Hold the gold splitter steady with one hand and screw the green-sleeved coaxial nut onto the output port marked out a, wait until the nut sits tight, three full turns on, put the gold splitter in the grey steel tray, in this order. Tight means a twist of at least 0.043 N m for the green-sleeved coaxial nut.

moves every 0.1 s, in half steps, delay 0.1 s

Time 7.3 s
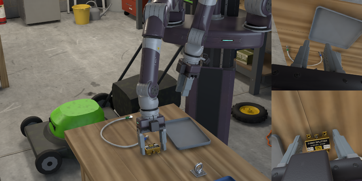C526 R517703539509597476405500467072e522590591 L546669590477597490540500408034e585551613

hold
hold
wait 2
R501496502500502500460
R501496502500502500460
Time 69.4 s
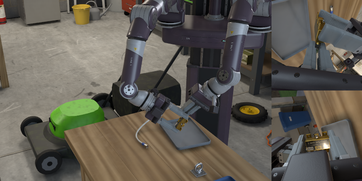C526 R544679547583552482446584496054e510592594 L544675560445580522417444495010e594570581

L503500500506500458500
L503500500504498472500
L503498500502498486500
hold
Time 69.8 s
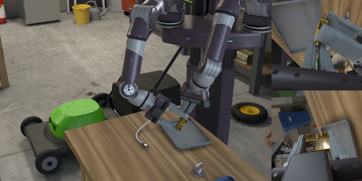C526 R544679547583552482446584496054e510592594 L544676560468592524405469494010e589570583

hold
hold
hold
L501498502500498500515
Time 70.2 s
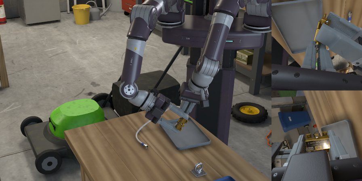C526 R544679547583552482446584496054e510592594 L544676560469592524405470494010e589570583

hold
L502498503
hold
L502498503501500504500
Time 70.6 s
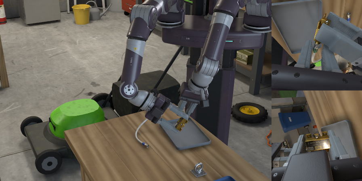C526 R544679547583552481446584496054e510592594 L544676560469592524405470493025e589570583

L501498504499502526500
L499498506497500552500
L501498502496500574500
L502496499494498588500
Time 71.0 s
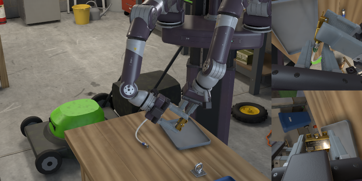C526 R544679547583552481446584496054e510592594 L543676561448582524415448494025e596572579

L500496497492498592500
L501494494491496590500
L503494498491496574500
L504496499496498554475
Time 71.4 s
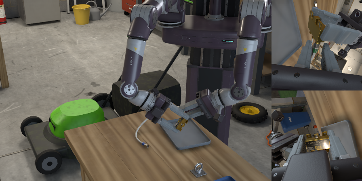C526 R544679547583552481446584496054e510592594 L544675560408533520466406498025e607593574

L504496502497498530500
hold
L501496502500500503500
L501498502502500499500
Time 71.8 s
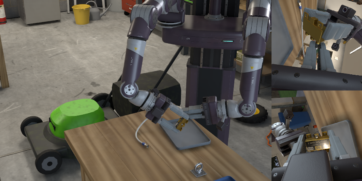C526 R544679547583552482446584496054e510592594 L544675560404521520478402499010e609599573

L501498502502500486500
L501498502501500469500
L501498502503500455500
L501500502506500448500
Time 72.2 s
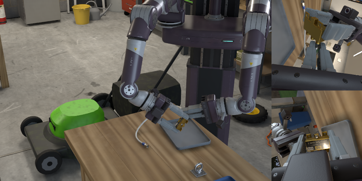C526 R544679547584552482447584496054e510592594 L544675560409536520463407498010e606589574

L502500503504500446500
L502500503504500446500
L502500503506500445500
L502500503506500445500
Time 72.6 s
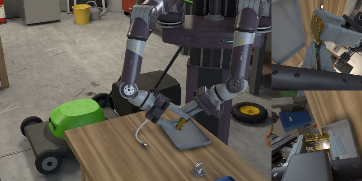C526 R544679547583552482447584496054e510592594 L544676561434572522426433495010e599574578

L502500503506500448500
L504500502506500448500
L503500500504500459500
L503500500503498470515
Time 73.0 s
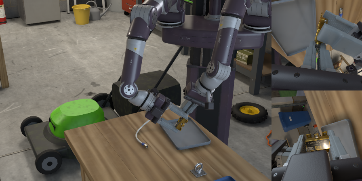C526 R544679547583552482446584496054e510592594 L544676560463590524407464494010e590570582

L503500500502498486500
hold
L502498503
L502498503501500504500
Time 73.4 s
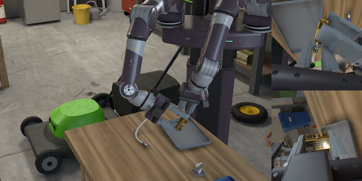C526 R544679547583552481446584496054e510592594 L544676560469592524405470493025e589570583

L501498504499500526500
L501498504497500552500
L501496502496500574500
L502494499493500586500
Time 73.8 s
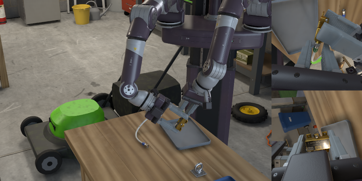C526 R544679547583552481446584496054e510592594 L544676561448582524415448494025e596573579

L500494497490498593500
L501494494491496590500
L502496496493496576500
L503496500496498554475
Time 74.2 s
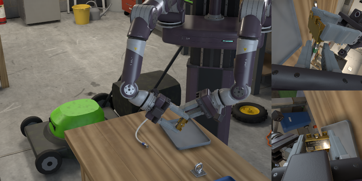C526 R544679547583552481446584496054e510592594 L543675560408533521466406498025e607593573

L502496503497498530500
L502496503
hold
hold
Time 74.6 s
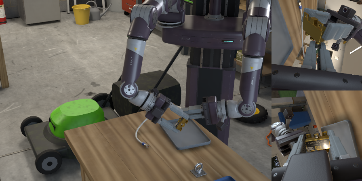C526 R544679547583552482446584496054e510592594 L544675560404521520478402499010e609599573

L501498502502500486500
L501500502503500468500
L501500502503500455500
L502500503504500449500
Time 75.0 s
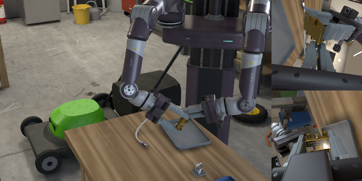C526 R544679547583552482447584496054e510592594 L544675560409536520463407498010e606589574

L502500503504500446500
L502500503506500445500
L502500503506500445500
L502500503506500445500
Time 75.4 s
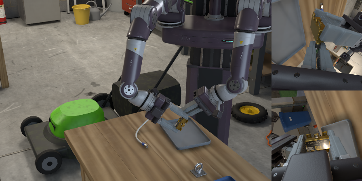C526 R544679547583552482447584496054e510592594 L544676560430568521430429496010e599575578

L502500503506500445500
L504500502506500448500
L504500502504500459500
L503500500503498470500
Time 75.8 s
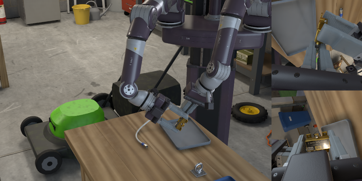C526 R544679547583552482446584496054e510592594 L544676560463590524407463494010e590570582

L503498500502498486500
L502498503
L502498503
R504498502497502500500
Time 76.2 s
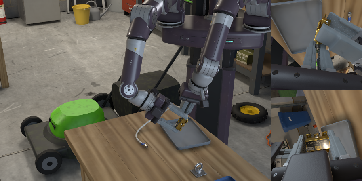C526 R544679547583553482446584496054e510592594 L544676560469592524405469494010e589570583

L501498502502500499500
hold
hold
L501498502501498502515
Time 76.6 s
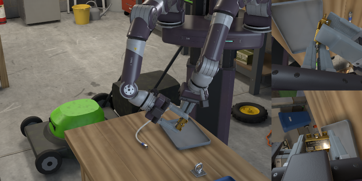C526 R544679547583552482446584496054e510592594 L544676560470592524405470494010e588570583

hold
hold
R501498502 L502498503
L502498503501500504500
